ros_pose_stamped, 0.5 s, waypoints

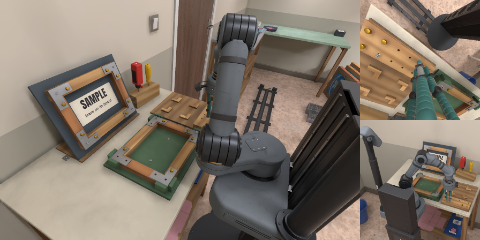R 287 -234 50, 1 0 -100, -99 17 -1, 19. Base. Camera 124 487 582, 32 -72 -62, -89 -46 7
pose: {position: {x: 0.2870, y: -0.2343, z: 0.0503}, orientation: {x: -0.646, y: 0.763, z: -0.003, w: 0.001}}
gripper: {position: 0.0194}
base: {forward: 0.0000, left: 0.0000, turn_left: 0.000}

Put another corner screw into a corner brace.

pose: {position: {x: 0.2881, y: -0.2349, z: 0.0369}, orientation: {x: -0.647, y: 0.763, z: -0.002, w: 0.001}}
gripper: {position: 0.0064}
